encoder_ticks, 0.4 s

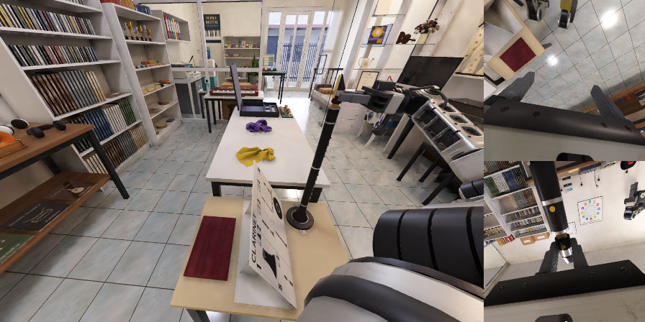R joints 132 111 -104 69 -20 89 109, 321 -561 550, 69 72 5, -72 69 0, 24. L joints 128 46 -90 111 125 -105 70, 335 170 529, 0 0 -100, 0 100 0, 110. Torso joints 384. Base. Camera 110 -53 655, 66 -50 -57, -60 -80 0
3549,3305,864,2833,1818,3056,3283,24,3500,2572,1026,3312,3471,853,2843,110,384,0,0,2048

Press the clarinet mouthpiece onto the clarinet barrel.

3545,3310,849,2829,1821,3059,3263,1,3500,2571,1026,3311,3471,853,2843,110,383,0,0,2048
